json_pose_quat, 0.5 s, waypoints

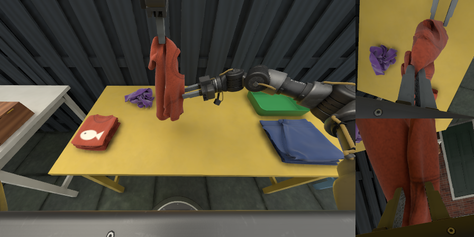R 558 -34 1085, 0 95 -31, -100 0 0, 32. L 576 50 1292, 18 0 -98, -98 0 -18, 4. Base. Camera 128 0 1417, 65 0 -76, 0 -100 0
{"right": {"position": [0.558, -0.034, 1.085], "rotation": [0.416, -0.570, 0.572, 0.418], "gripper": 0.032}, "left": {"position": [0.576, 0.050, 1.292], "rotation": [0.065, -0.703, 0.705, -0.063], "gripper": 0.004}, "base": [0.000, 0.000, 0.000]}

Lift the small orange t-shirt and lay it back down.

{"right": {"position": [0.556, -0.027, 1.084], "rotation": [0.420, -0.569, 0.573, 0.413]}, "left": {"gripper": 0.000}}
